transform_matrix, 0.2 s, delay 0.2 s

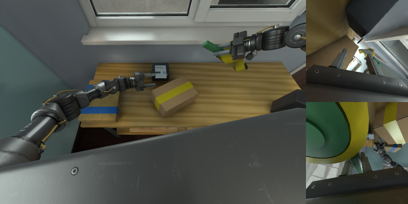R 547 -429 282, 50 65 -57, -86 34 -37, 22. L 572 -108 94, 8 -98 -16, 49 -10 86, 56. Base. Camera 113 -13 691, 45 -9 -89, -19 -98 0
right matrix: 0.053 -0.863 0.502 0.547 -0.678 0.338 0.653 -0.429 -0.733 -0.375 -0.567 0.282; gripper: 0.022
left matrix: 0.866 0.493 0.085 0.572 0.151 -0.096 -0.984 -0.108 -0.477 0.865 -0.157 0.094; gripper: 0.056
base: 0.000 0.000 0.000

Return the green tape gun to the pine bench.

right matrix: -0.061 -0.958 0.280 0.523 -0.808 0.212 0.550 -0.526 -0.586 -0.192 -0.787 0.215; gripper: 0.009
left matrix: 0.866 0.493 0.085 0.572 0.151 -0.096 -0.984 -0.107 -0.477 0.865 -0.157 0.094
